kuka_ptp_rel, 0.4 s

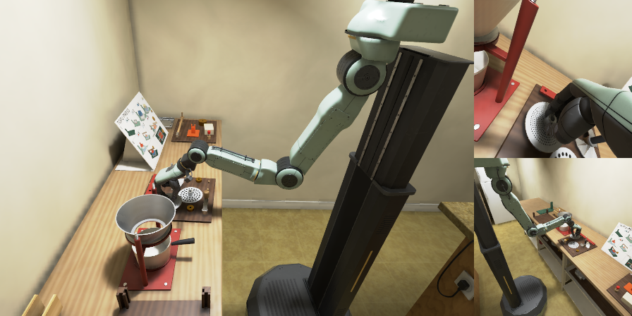R joints 13 15 89 -1 -68 2, 675 -125 64, 0 0 -100, 97 -26 0, 10, tips 18 39 148, 31 68 151, 7 67 150, -13 48 74. Torso joints 772. Base. Camera 560 740 809, -15 -83 -53, -99 14 7

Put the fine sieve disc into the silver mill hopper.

PTP_REL {A1 -2.50, A2 0.32, A3 13.92, A4 -0.33, A5 -13.10, A6 0.26}
GRIP(0.0)
SET_thumb({thumb_x 1.0, thumb_y 5.8, thumb_z -2.9})
SET_index({index_x -0.4, index_y -3.6, index_z -2.7})
SET_middle({middle_x 0.4, middle_y -3.1, middle_z -1.7})
SET_ring({ring_x 0.0, ring_y 1.5, ring_z -4.4})
